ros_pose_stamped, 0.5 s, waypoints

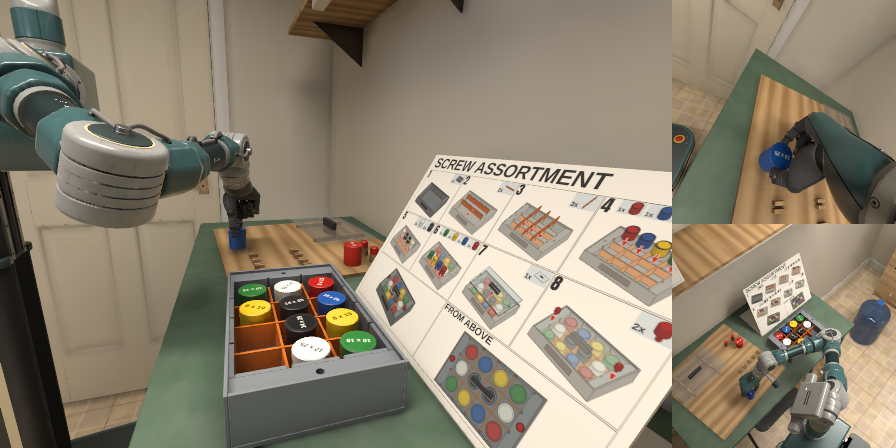R 394 -72 946, -2 -2 -100, 36 93 -2, 23, tips 15 20 124, 15 73 125, 7 44 70, -9 40 62, -20 39 56. Base. Camera 284 -881 1162, 42 88 -25, 91 -42 3
pose: {position: {x: 0.3940, y: -0.0724, z: 0.9456}, orientation: {x: -0.185, y: -0.983, z: 0.010, w: 0.006}}
gripper: {position: 0.0235}
thumb: {thumb_x: 0.0150, thumb_y: 0.0197, thumb_z: 0.1242}
index: {index_x: 0.0152, index_y: 0.0729, index_z: 0.1254}
middle: {middle_x: 0.0066, middle_y: 0.0436, middle_z: 0.0698}
ring: {ring_x: -0.0095, ring_y: 0.0400, ring_z: 0.0620}
little: {little_x: -0.0204, little_y: 0.0388, little_z: 0.0560}
base: {forward: 0.0000, left: 0.0000, turn_left: 0.000}

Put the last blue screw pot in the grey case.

pose: {position: {x: 0.3889, y: -0.1318, z: 1.0100}, orientation: {x: -0.185, y: -0.983, z: 0.010, w: 0.006}}
gripper: {position: 0.0090}
thumb: {thumb_x: 0.0160, thumb_y: 0.0325, thumb_z: 0.1223}
index: {index_x: 0.0167, index_y: 0.0603, index_z: 0.1225}
middle: {middle_x: 0.0066, middle_y: 0.0436, middle_z: 0.0654}
ring: {ring_x: -0.0099, ring_y: 0.0404, ring_z: 0.0577}
little: {little_x: -0.0206, little_y: 0.0393, little_z: 0.0528}
base: {forward: 0.0000, left: -0.0001, turn_left: 0.000}
